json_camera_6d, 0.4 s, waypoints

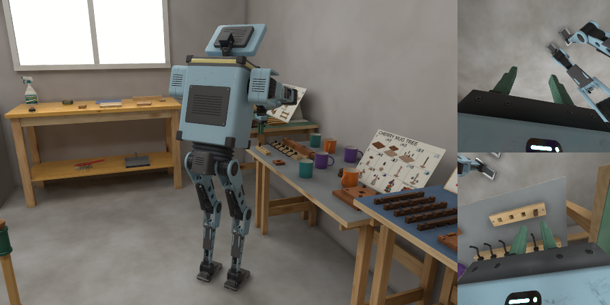R 224 -143 2418, 0 96 29, -30 -28 91, 27. L -77 -115 2271, 0 96 29, 5 29 -96, 66. Base. Camera 706, 0 -96 -29
{"right": {"position": [0.224, -0.143, 2.418], "rotation": [-0.954, 0.084, -0.289, -0.301, -0.277, 0.912], "gripper": 0.027}, "left": {"position": [-0.077, -0.115, 2.271], "rotation": [0.999, -0.017, 0.051, 0.053, 0.289, -0.956], "gripper": 0.066}, "base": [0.000, 0.000, 0.000]}

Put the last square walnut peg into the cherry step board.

{"right": {"position": [0.224, -0.143, 2.417], "rotation": [-0.954, 0.083, -0.289, -0.301, -0.280, 0.912], "gripper": 0.027}, "left": {"position": [-0.076, -0.115, 2.270], "rotation": [0.999, -0.015, 0.051, 0.053, 0.291, -0.955], "gripper": 0.066}, "base": [0.002, 0.002, 0.009]}
